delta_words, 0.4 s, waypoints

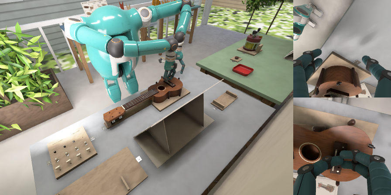R 129 560 771, 0 100 0, 62 0 78, 0, tips 0 -6 129, 12 4 130, -12 4 130. L 191 586 918, -8 96 -27, 95 0 -30, 89, tips 0 54 145, 12 -53 147, -12 -53 147. Base. Camera 646, -2 68 73, 100 3 0

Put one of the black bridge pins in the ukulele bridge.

R up 19 away 2 cw 6 open 3t500494500i500507500m500507500 L near 1 close 1t500499501i500500500m500500500 B499500500
